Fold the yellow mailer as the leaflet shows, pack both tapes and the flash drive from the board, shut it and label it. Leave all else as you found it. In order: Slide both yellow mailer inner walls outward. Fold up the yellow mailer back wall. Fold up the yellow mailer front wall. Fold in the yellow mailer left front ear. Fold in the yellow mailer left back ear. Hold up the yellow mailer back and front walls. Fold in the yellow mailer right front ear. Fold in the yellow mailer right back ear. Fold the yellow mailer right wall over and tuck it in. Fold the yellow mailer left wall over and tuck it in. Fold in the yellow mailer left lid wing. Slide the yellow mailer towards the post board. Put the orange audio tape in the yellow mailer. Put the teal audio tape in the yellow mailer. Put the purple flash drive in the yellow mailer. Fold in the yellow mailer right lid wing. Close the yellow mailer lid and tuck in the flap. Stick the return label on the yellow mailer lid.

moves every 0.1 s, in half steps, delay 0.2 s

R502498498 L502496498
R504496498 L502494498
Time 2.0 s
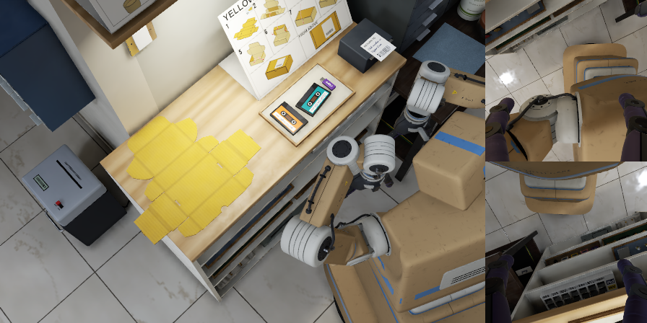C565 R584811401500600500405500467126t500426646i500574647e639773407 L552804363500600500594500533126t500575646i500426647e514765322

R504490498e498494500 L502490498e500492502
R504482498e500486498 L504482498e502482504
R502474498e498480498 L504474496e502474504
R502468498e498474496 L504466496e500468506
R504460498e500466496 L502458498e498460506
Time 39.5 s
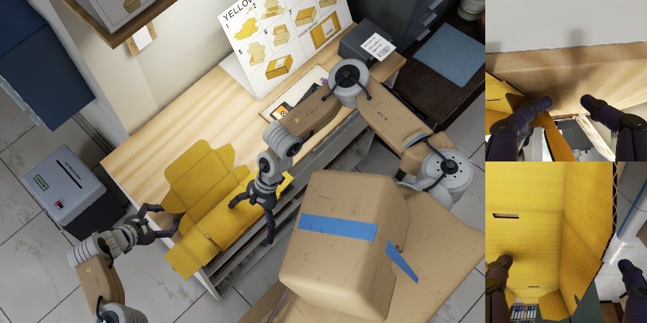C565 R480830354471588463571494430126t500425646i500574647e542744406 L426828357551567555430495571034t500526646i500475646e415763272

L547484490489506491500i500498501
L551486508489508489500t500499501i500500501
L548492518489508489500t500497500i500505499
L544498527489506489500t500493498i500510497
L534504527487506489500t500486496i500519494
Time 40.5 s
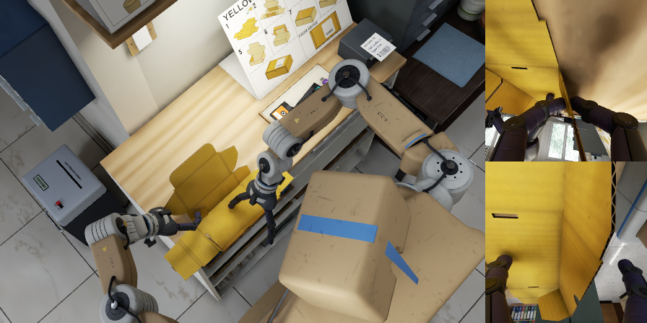C565 R480830354471588463571494429126t500424646i500574647e543744406 L442826360565565540437516576002t500512642i500493641e422759288

L501496490t500497499i500504499
L494492472t500500499i500502499
Rt500517505 L483490457502500504500t500502499i500499499
L472486446504498506500t500503499i500497499
L472486442506496506500t500505499i500493500
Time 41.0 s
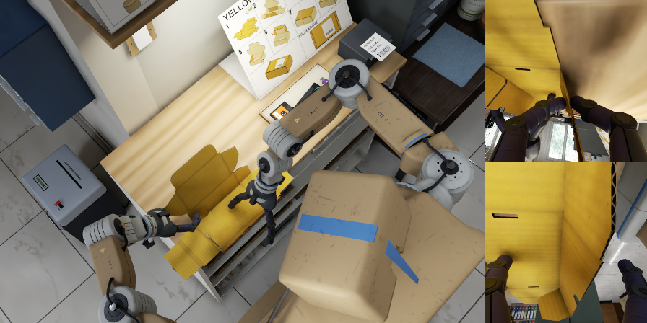C565 R480830354471588463571494430126t500424646i500574647e543744406 L440825357564566540437515576004t500514644i500493642e418760282

L476488442506496506500t500521502i500477504
L486496445506496506500t500532503i500464505
Rt500517506 L496506446506498506500t500538503i500456505
L512516453506498506500t500541501i500454502
L527524462506496506500t500529500i500466500
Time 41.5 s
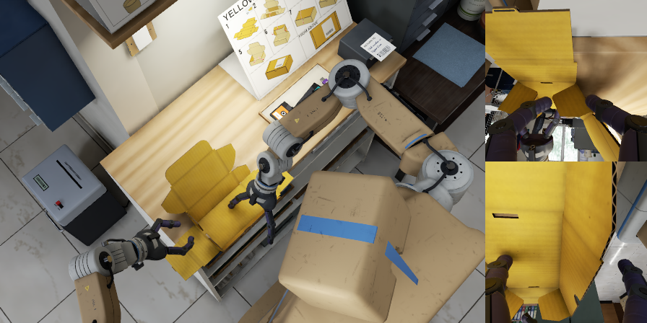C565 R480830354471588463571494429126t500425646i500574647e543744406 L435824343559567546434507575067t500544646i500461647e412764261

L539524487506496506500t500518499i500480498
L547518510506496504500
Rt500516505 L550510530506498500500
L549506536506498496500i500498500
L545502535508500493500i500499500
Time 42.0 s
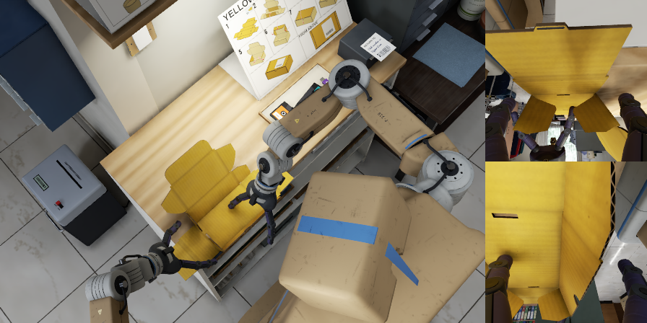C565 R480830354471588463571494429126t500424646i500574647e543744406 L444829341555566551432501573126t500575646i500427647e414771253

L536500529508500493500
L523498518
hold
L506496502502500500500t500498501
Lt500496501i500505502
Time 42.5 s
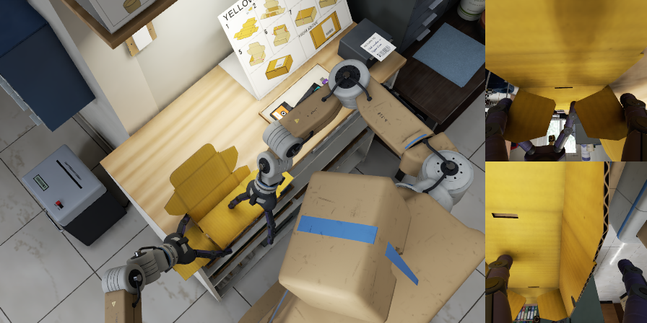C565 R480830354471588463570494429126t500424646i500574647e543744406 L451830347557562554431500573126t500576645i500424646e417775256

Rt500515504 Lt500487504i500519506
L504498502t500478506i500534507
Lt500475506i500540506
Lt500480504
Lt500485501i500528501
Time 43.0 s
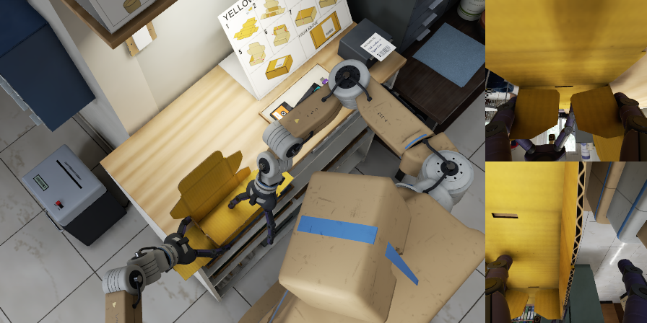C565 R480830354471588463570494429126t500424645i500574647e543744406 L452830347558561554431500573101t500560650i500442651e417775256

Lt500486500i500528500
Rt500516505 Lt500485499i500529499
Lt500483499i500532498
Lt500482499i500533498
hold
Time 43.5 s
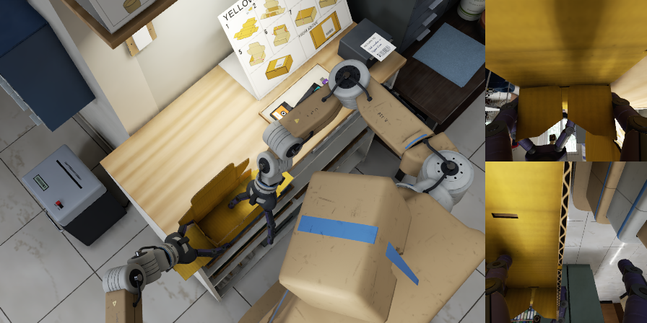C565 R480830354471588463571494429126t500424645i500574647e543744406 L452830347558561554432500573099t500558649i500442650e417775257

R512518495t500515504i500496500
R514496497t500516501i500488500
R516466499t500515501i500488500
R518434505t500513500i500489499
R521412512t500506499i500489499
R528434520489518493500i500489500
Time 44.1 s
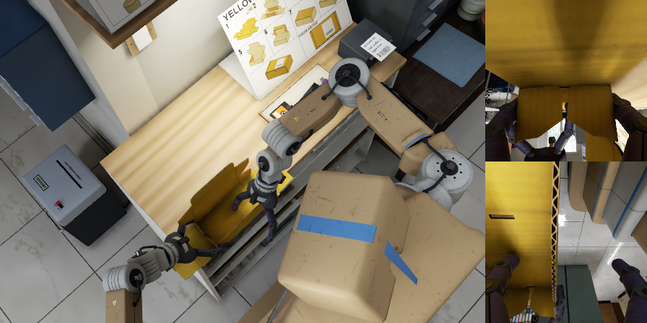C565 R481826354474588461571490430107t500438647i500563647e544740407 L451830348558561554432500573098t500558648i500442649e417775256

R534468525481542491500t500505500i500488500
R536492529475556490500t500505500i500487500e577518530
R536498529473558490500t500507500i500488500e578520526
R536498525473556490500t500508500i500488500
R536498525471556490500t500509500i500488500
